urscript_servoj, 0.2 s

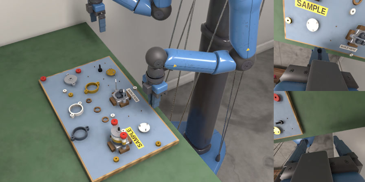R joints 43 -9 124 0 -115 -43, 287 -407 150, 0 0 -100, 0 -100 0, 94. L joints -20 -19 123 0 -104 26, 298 136 97, 0 0 -100, 10 -100 0, 15. Torso joints 832. Base. Camera 779 864 1004, -35 -63 -70, -87 49 0
servoj([0.7463, -0.1582, 2.1681, 0.0002, -2.0091, -0.7455]) # right
rq_move(0) # right
servoj([-0.3548, -0.3380, 2.1466, -0.0028, -1.8064, 0.4532]) # left
rq_move(215) # left
set_torso([0.832])
set_base([0.000, 0.000, 0.0000])

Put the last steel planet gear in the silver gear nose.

servoj([-0.4463, -0.2379, 2.1801, -0.0031, -1.9361, 0.6336]) # left
rq_move(255) # left
